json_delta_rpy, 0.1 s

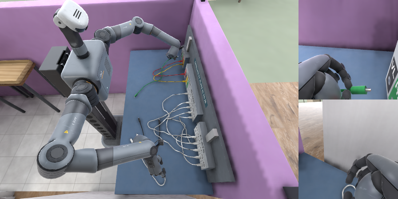R 444 -482 142, 40 11 -91, 9 -99 -8, 6, tips 17 31 108, 25 62 109, 6 44 75, -13 40 66. L 613 469 75, 42 17 -89, 54 -83 9, 0, tips 15 -37 108, 24 -51 110, 6 -44 65, -13 -42 59. Base. Camera 403 -569 984, -3 53 -85, 100 -1 -4

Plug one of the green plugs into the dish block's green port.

{}
